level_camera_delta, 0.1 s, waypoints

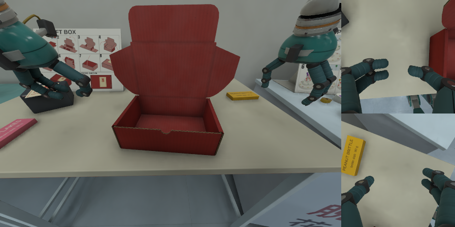R 335 134 311, 29 95 14, 43 0 -90, 93, tips 0 -56 145, 12 54 147, -12 54 147. L -240 125 257, 4 93 37, 100 -1 -9, 32, tips 0 26 130, 12 -24 130, -12 -24 131. Base. Head 0 35. Camera 243, 0 57 82, 100 0 0

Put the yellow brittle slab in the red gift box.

R520510520500522500501t500500500i500500500m500499500 L500500499500500500501t500500499i500500500m500500500 B500500500 E496497
